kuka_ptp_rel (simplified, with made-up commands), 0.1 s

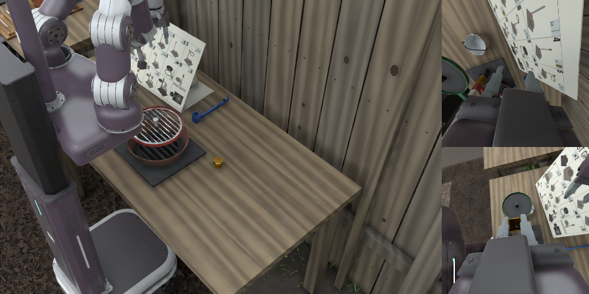R joints -38 16 22 127 -66 -39 19, 277 139 378, 0 73 -69, 100 -1 -1, 24. L joints 5 51 -2 102 3 30 53, 489 221 270, 0 -2 -100, 87 -50 1, 50. Torso joints 828. Base. Camera -441 -1177 1427, 46 51 -73, 74 -67 0

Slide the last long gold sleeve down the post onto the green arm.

R: PTP_REL {A1 -0.19, A2 2.05, A3 2.24, A4 -1.68, A5 2.85, A6 -1.23, A7 -3.52}
R: GRIP(0.0)
